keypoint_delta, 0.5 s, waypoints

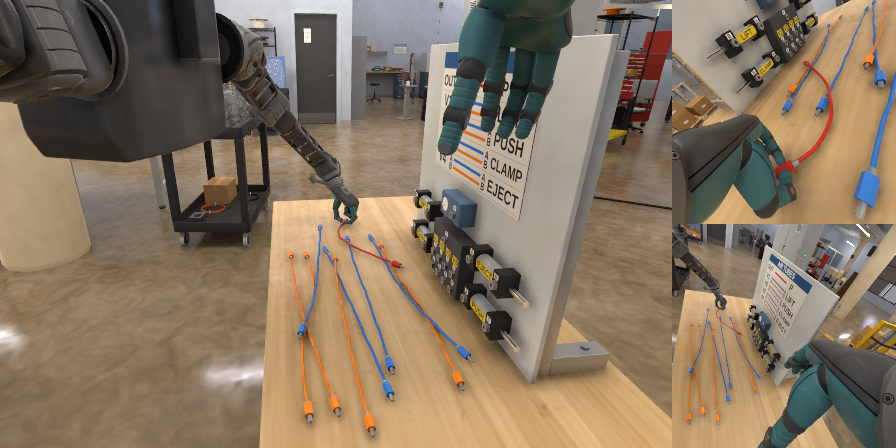R 123 62 367, -15 98 11, 60 0 80, 96, tips 15 -12 123, 21 106 124, 4 106 125, -13 107 122. L 32 567 1367, -5 100 -8, -84 0 55, 2, tips 19 -34 107, 18 -57 108, 6 -45 63, -10 -43 56. Base. Camera 575, 0 38 92, 100 0 0

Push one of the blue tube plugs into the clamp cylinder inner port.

R500500500t500500500 L496503539508500488505500504t502478485i505521485m500500500r500500500
